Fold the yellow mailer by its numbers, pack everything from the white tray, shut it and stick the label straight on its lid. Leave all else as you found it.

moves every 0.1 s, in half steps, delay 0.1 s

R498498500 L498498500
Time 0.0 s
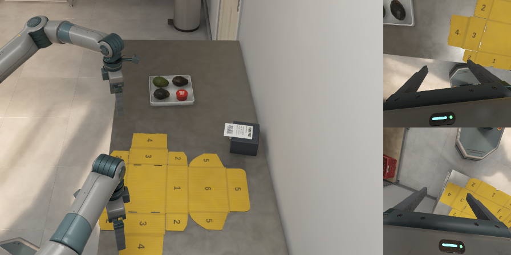C544 R454780432500600500469500595128e418727356 L436782576500600500531500405128e361727615

R498492500 L498492500
R498478500e504482504 L498480500e504484496
R498462500e504466504 L498464500e504468498
R496452500e504452504 L496452500e504454498
R496456500e504456502 L496456500e504458498
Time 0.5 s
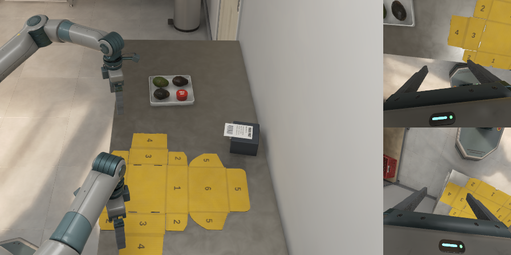C544 R454778432500600500469500595128e418725356 L437780576500600500531500405128e361725614

R496470500 L496470500
hold
hold
hold
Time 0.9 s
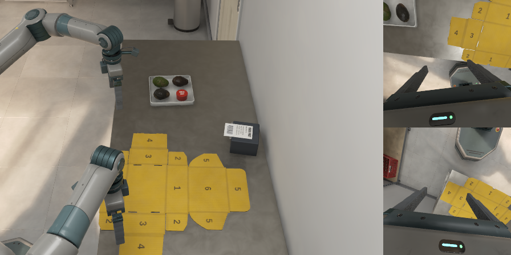C544 R454772432500600500469500595128e418719356 L436774576500600500531500405128e361719615

hold
hold
hold
B502502497
B510508488
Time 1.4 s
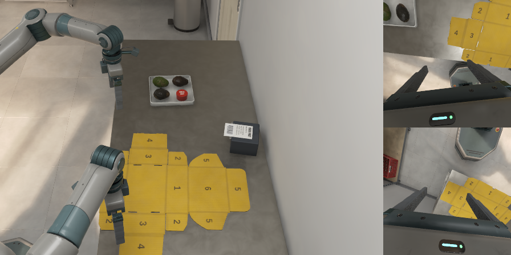C544 R454772431500600500469500595128e418719356 L436774576500600500531500405128e362719615

B521517475
B532526462
B541532452
R502500506 B546535446
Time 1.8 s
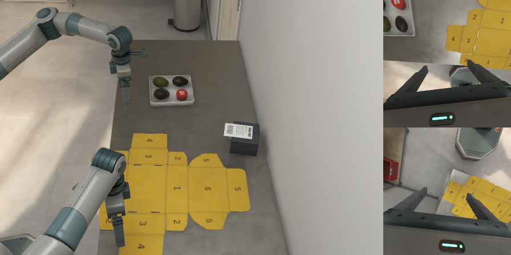C544 R457772429500600500477500597128e415719358 L452774575500600500523500403128e385719620

B547536445
B545534447
L494494498 B539530453
B530523464
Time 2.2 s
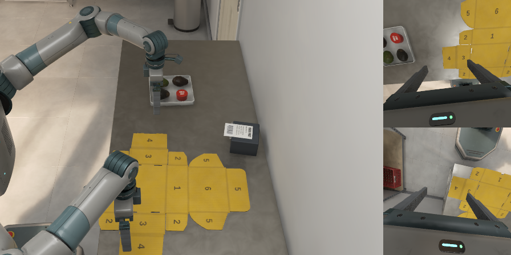C544 R464772426500600500491500600128e411719360 L479774571500600500509500400128e414719625

B518515477
hold
hold
hold
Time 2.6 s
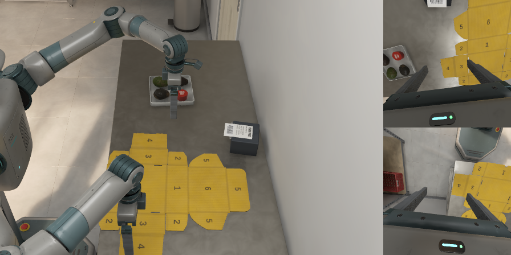C544 R466772423500600500499500600128e409719361 L492774567499600500501500400128e431719625

hold
hold
hold
hold
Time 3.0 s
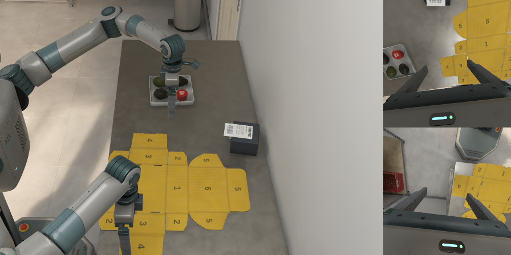C544 R465772422500600500499500600128e409719361 L491774566500600500502500400128e431719625

hold
hold
hold
hold
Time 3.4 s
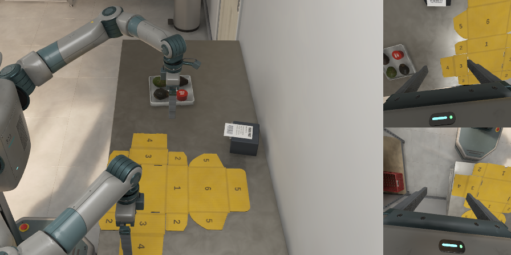C544 R465772423500600500499500600128e409719361 L491774566500600500502500400128e431719625

R494502508500504500460 L498504496498504498500
R469516542500528500460 L496524470492530494500
R439534583498554502468 L492548439487558485500
R417548615498574502500e536480536 L489566415481580481500
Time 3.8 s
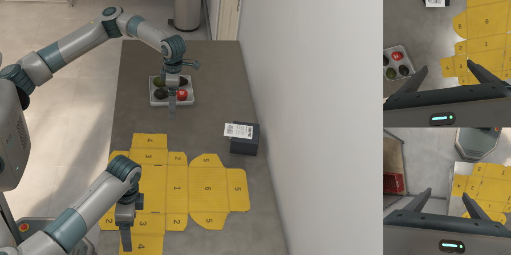C544 R463774426500600500506500600088e410719362 L491776564501600498494498400128e431722626

R408554629498582502500e547474549 L488574403477590477500
R404556633498586502500e555468561 L488578399477594477500
R402558635498588502500e564466572 L486578397477594477500
R402558635500588502500e571464588 L484576395477594477500
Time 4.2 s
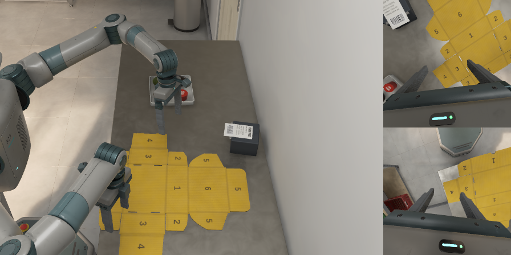C544 R450782446499600498549502587084e418714371 L490788549509598484447491416128e433732627

R402560635500588504500e576464603 L484576395475594477500
R404564633500588504500e579468617 L482574395475594477500
R404570631500590504500e581472629 L480576395475594477500
R408580627500590502500 L480576395477590477500
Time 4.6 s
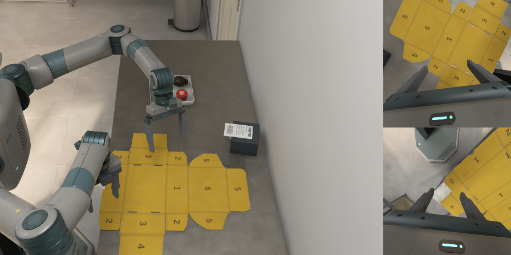C544 R435792467497600498584504554084e430708389 L487801532508594467411492455128e437745625

R411588621500586502500 L480576397479582479500
R415598615500572502500 L482574403485558485500e529566450
R419600609502556502500 L483566413e527550449
R428592598502534502500 L488546439e520528461
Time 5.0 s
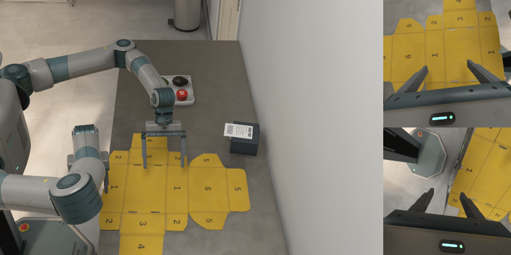C544 R422807486495600498599505512084e443708414 L485813516501590456400499496128e441756618

R439578581 L492524465
R459552554
hold
hold
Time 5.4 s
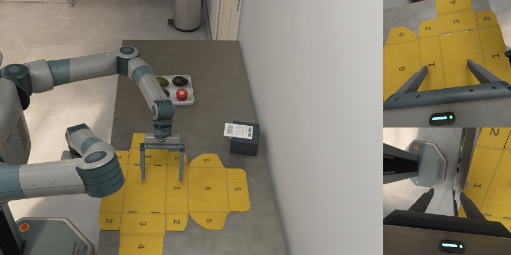C544 R414818498495600499600505502084e449713430 L484818510500589455400499499128e442757615

hold
hold
hold
hold
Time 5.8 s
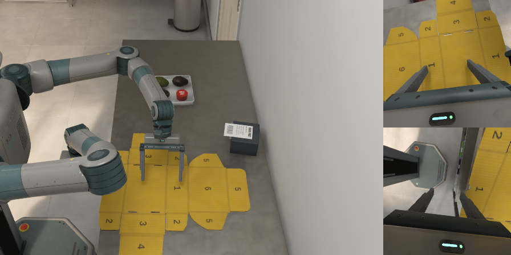C544 R413819499495600499600506501084e450714431 L484818510500589455400500499128e442757615

hold
L496496500
R498498498
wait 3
R500514500 L498516500
